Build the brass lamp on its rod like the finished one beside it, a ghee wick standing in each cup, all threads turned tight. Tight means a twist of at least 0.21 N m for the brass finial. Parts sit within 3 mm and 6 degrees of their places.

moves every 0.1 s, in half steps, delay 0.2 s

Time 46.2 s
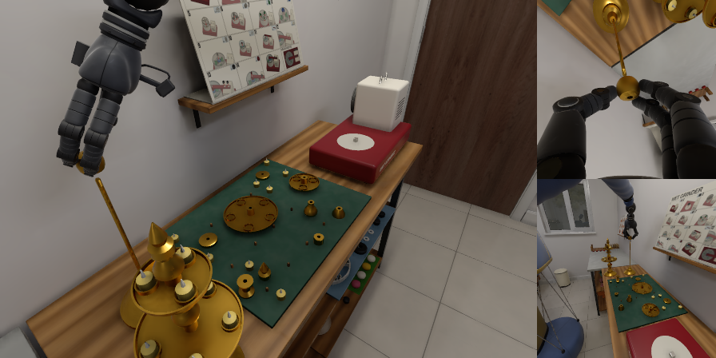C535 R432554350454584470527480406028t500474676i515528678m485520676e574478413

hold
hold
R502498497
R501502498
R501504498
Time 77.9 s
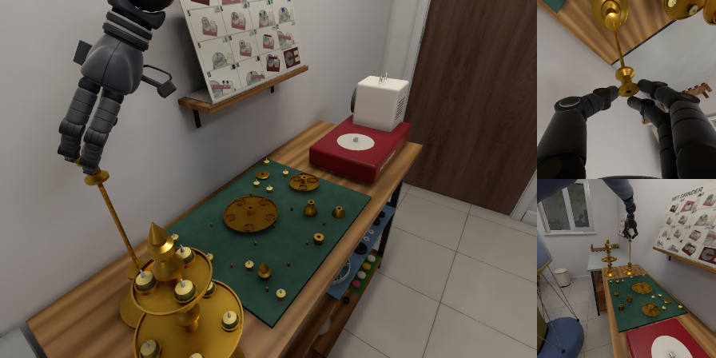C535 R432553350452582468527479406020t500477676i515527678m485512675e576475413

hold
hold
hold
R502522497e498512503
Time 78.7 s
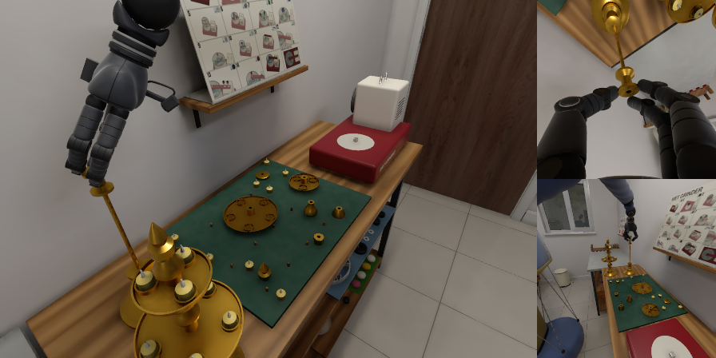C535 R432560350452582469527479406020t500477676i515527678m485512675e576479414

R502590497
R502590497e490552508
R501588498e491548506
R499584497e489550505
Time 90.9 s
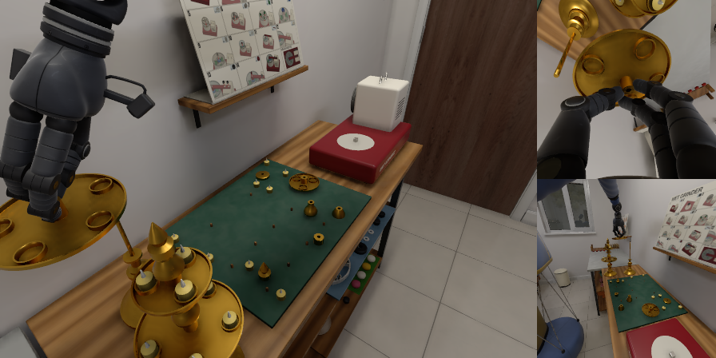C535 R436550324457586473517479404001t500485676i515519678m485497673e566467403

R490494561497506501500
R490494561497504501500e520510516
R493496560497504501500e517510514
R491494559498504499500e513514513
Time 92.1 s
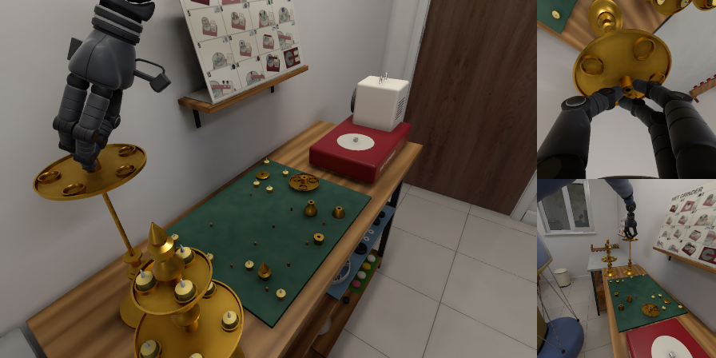C535 R432552351457586472510474404001t500484677i515518678m485496673e573472409

R502502497
R502504497
R501504496
R501504496
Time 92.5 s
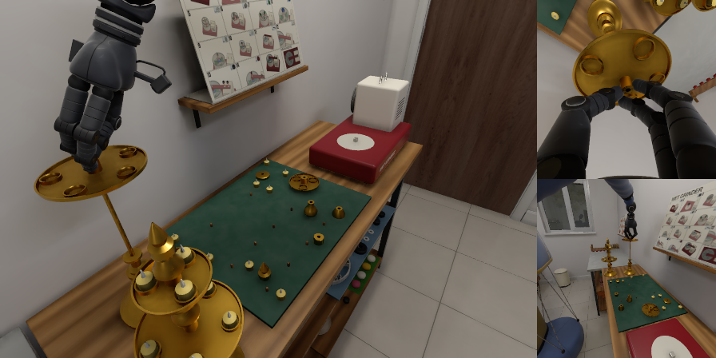C535 R432553351457586471510473404001t500484677i515518678m485496673e573473410

R502504497
R502504497
R501502498
hold
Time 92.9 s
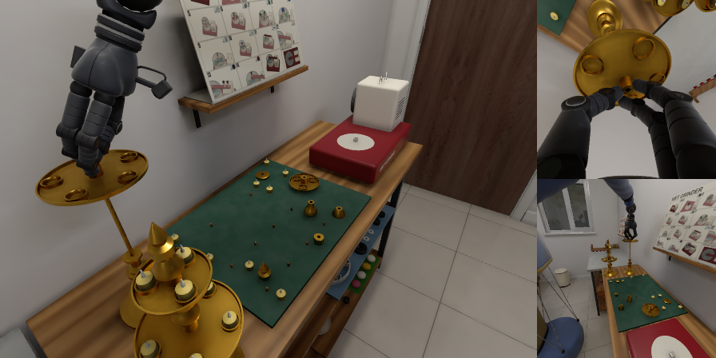C535 R432555350457586471510473404001t500484677i515518678m485496673e572473410

R502496497
hold
hold
R501522496
R501550496e496530509
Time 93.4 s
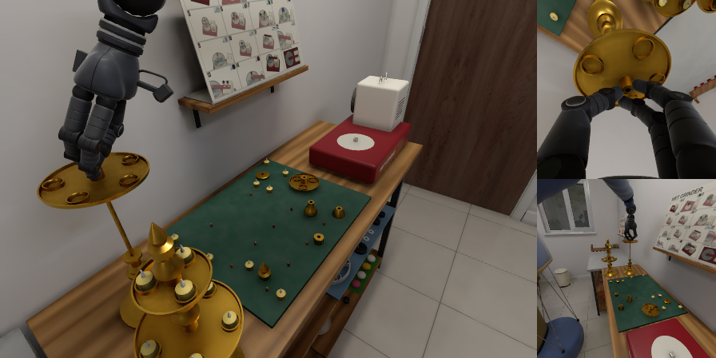C535 R432556350457586471510473404001t500484677i515518678m485496673e572474410

R501574498e492542512
R501584498e489552512
R502588497i500476489m500496498e492552512
R504588498e490554510
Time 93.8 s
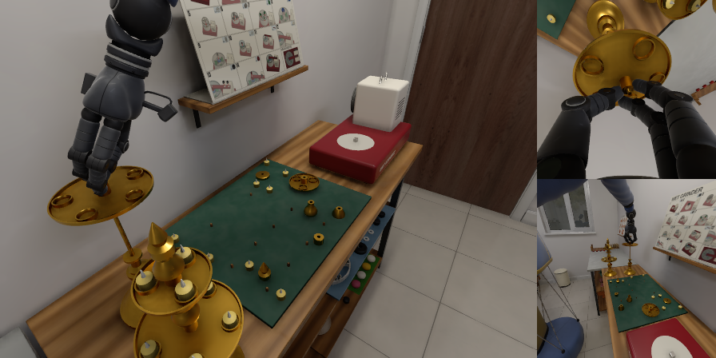C535 R432569350457586471510473404001t500484676i515518678m485497673e570482412

R504586498e489556509
R503582499e490552508
R501566498499502502500e492542504
R501546498
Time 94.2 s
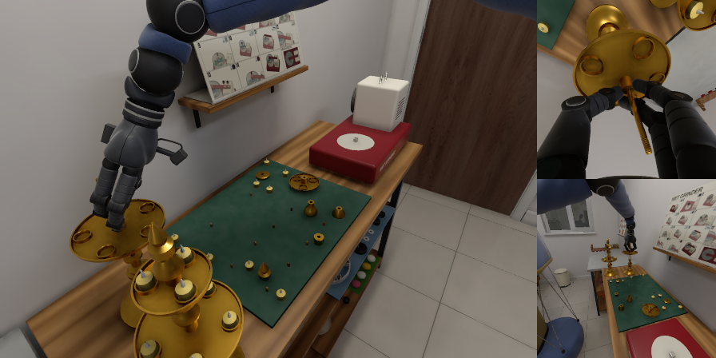C535 R432586350457586471510473404001t500484677i515518678m485497673e568490413

R503526499
R504516498
R502508497
R501500498
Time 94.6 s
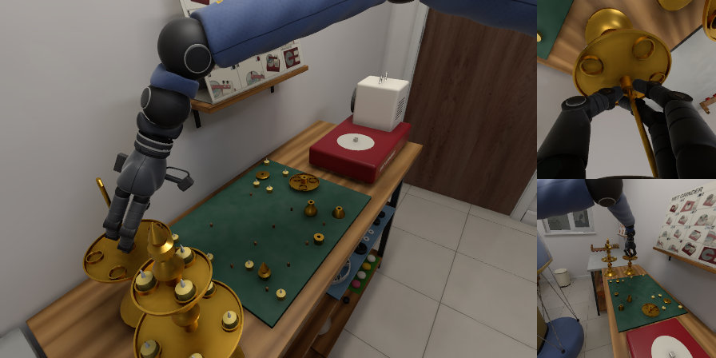C535 R432598350457585471509473404001t500484677i515518678m485497673e567496414

hold
hold
R501498498t500513495i500481492m500497498
Rt500504499i500493498m500499500
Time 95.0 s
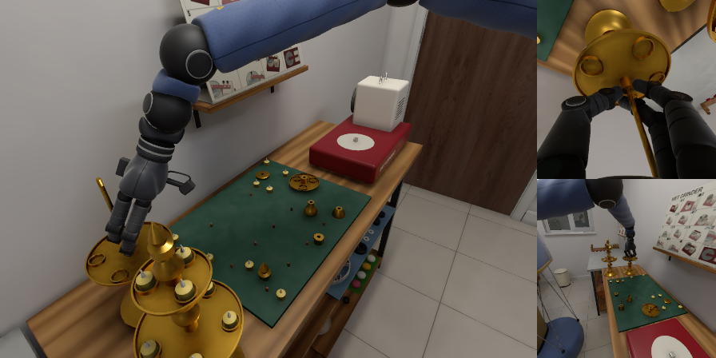C535 R432600350457585471509473404001t500484677i515518678m485497673e567497414

R501496498t500499500i500501500m500501500
Rt500498500i500502500m500502500
Rt500497500i500503500m500503500
Rt500496499i500503499m500504500
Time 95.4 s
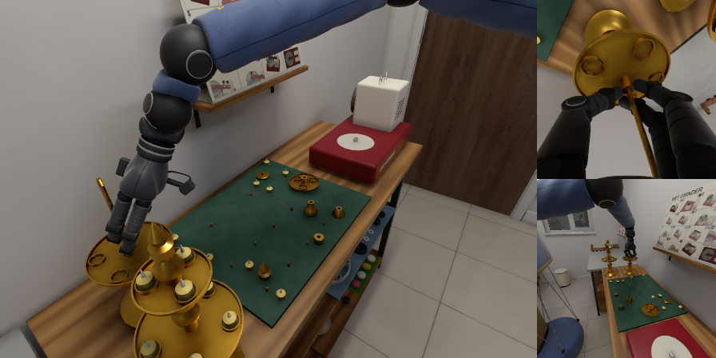C535 R432600350457585471509473404003t500483677i515519679m485497674e567497414

Rt500491500i500508499m500521503
Rt500494500i500506500m500521504
Rt500497500i500502500m500518503
Ri500497500m500509502
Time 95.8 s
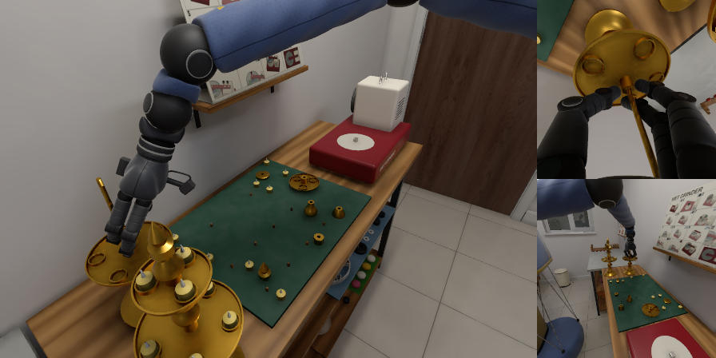C535 R432600350457585471509472404013t500478676i515524678m485504674e567497414

hold
Rm500502501
hold
Rm500501500
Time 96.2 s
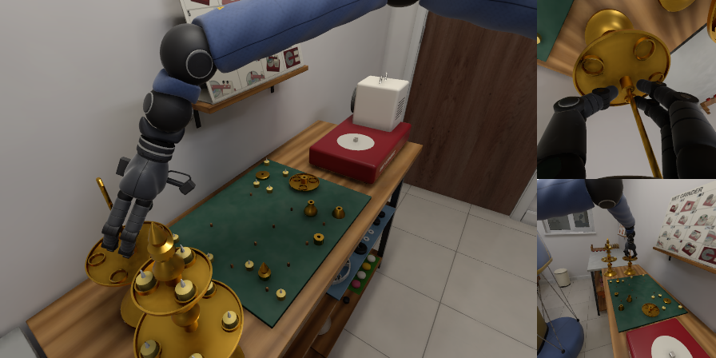C535 R432600350457585471509472404026t500475677i515524678m485523678e567498414

Rm500501500
R502494497
R509480501
R518466510
R525458512
R534460511e531478511
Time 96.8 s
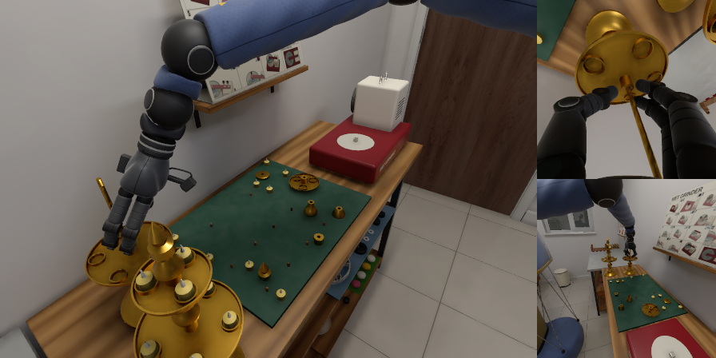C535 R433597351456585471509473404026t500475677i515524678m485523678e568497415

R551468510
R570478514
R583498527
R586514544500498500500e586516537
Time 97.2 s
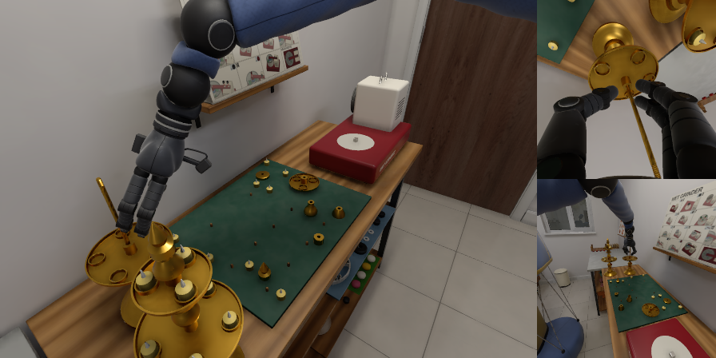C535 R442590354456585472509473404027t500475677i515524678m485525678e577492418

R585524553499498502500e590522535
R583528556499498502500e592524531
R582530558e595524528
R580528557501498503500e595526524
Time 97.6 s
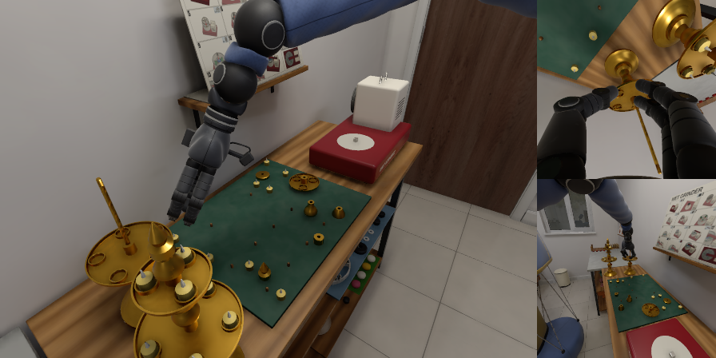C535 R461594364455585471510473404026t500475677i515524678m485524678e596494426

R582528558
R582528558
R580528557500498500500
R582528558501498503500e596524507
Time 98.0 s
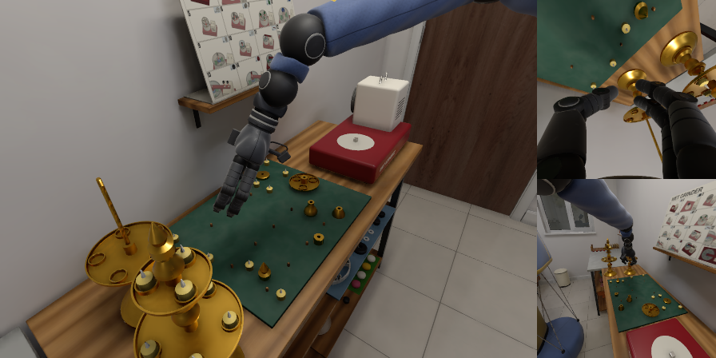C535 R479600378454584471512473404026t500475677i515524678m485524678e617499431

R582528558e594522504
R580528557499498502500e589524500
R582530558
R582528558502498501500
